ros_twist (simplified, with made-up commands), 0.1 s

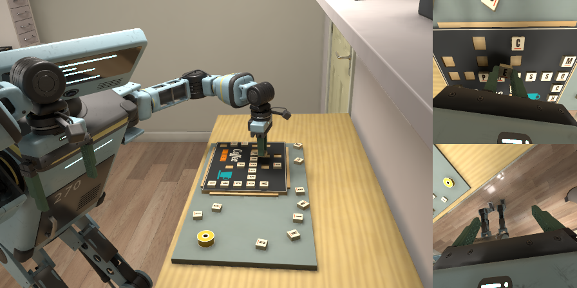R 368 -227 1136, 0 0 -100, 0 -100 0, 110. L 461 496 880, 2 -1 -100, 11 -99 1, 26. Base. Camera 929 -628 1505, -45 78 -44, 88 47 -7

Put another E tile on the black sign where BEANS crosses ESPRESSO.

right_twist: {linear: {x: 0.000, y: 0.000, z: 0.000}, angular: {x: 0.00, y: 0.00, z: 0.00}}
right_gripper: {position: 0.110}
left_twist: {linear: {x: -0.147, y: 0.229, z: 0.000}, angular: {x: 0.00, y: -0.02, z: 0.45}}
left_gripper: {position: 0.000}
cmd_vel: {linear: {x: 0.000, y: 0.000}, angular: {z: 0.00}}
